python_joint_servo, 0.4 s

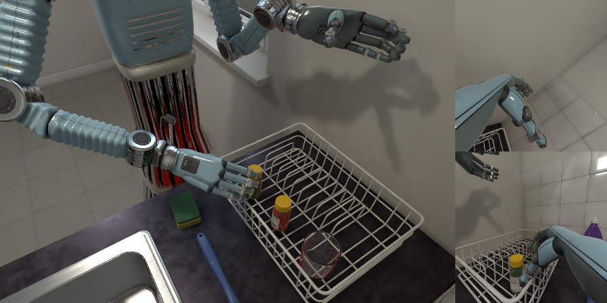R joints 17 39 -59 95 127 4 -46, 426 29 141, -9 69 -72, 91 35 22, 78, tips 16 42 128, 25 136 127, 6 136 127, -11 137 122, -28 140 106. L joints 0 12 1 135 -16 -52 112, 515 256 458, 83 -55 -5, -55 -83 2, 108, tips 16 -23 126, 25 -155 127, 7 -155 127, -11 -156 122, -28 -156 103. Torso joints 679. Camera 842 -242 706, -62 36 -70, 52 85 -2
right.servo_j([0.303, 0.686, -1.022, 1.654, 2.220, 0.065, -0.803])
right.gripper.move(0.078)
right.move_thumb(0.016, 0.042, 0.128)
right.move_index(0.025, 0.136, 0.127)
right.move_middle(0.006, 0.136, 0.127)
right.move_ring(-0.011, 0.137, 0.122)
right.move_little(-0.028, 0.140, 0.106)
left.servo_j([-0.004, 0.218, 0.012, 2.360, -0.285, -0.907, 1.962])
left.gripper.move(0.108)
left.move_thumb(0.016, -0.023, 0.126)
left.move_index(0.025, -0.155, 0.127)
left.move_middle(0.007, -0.155, 0.127)
left.move_ring(-0.011, -0.156, 0.122)
left.move_little(-0.028, -0.156, 0.103)
torso.move(0.679)

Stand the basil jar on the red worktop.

right.servo_j([0.315, 0.619, -1.037, 1.598, 2.198, 0.077, -0.806])
right.gripper.move(0.066)
right.move_thumb(0.016, 0.048, 0.128)
right.move_index(0.025, 0.130, 0.127)
right.move_middle(0.006, 0.130, 0.127)
right.move_ring(-0.011, 0.131, 0.122)
right.move_little(-0.027, 0.134, 0.106)
left.servo_j([-0.005, 0.219, 0.014, 2.360, -0.283, -0.906, 1.962])
